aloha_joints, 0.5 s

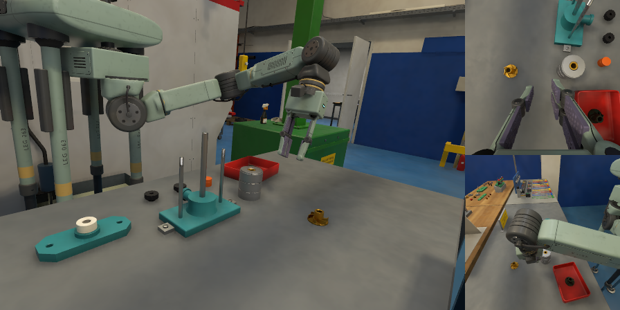R joints -58 106 79 83 56 96 67, 749 52 126, -6 -34 -94, -99 15 1, 32. Torso joints 605. Base. Camera 899 -559 273, -44 86 -27, 88 47 7
[-1.006, 1.845, 1.372, 1.447, 0.982, 1.670, 1.169, 0.27, 0.605, 0.000, 0.000, 0.000]

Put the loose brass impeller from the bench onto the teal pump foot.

[-0.737, 1.822, 1.461, 1.184, 1.056, 1.624, 1.148, 0.27, 0.605, 0.000, 0.000, 0.000]
